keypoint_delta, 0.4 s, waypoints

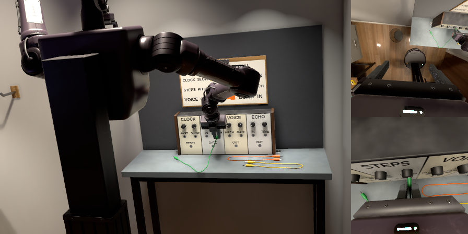R 137 534 1683, 14 84 52, 96 0 -26, 10. L -314 60 1644, 0 100 0, 96 0 -26, 110. Base. Camera 640, -3 24 97, 99 10 0

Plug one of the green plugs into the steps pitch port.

R504499516509498501490498507 L500501501499499500499499500 B500500500
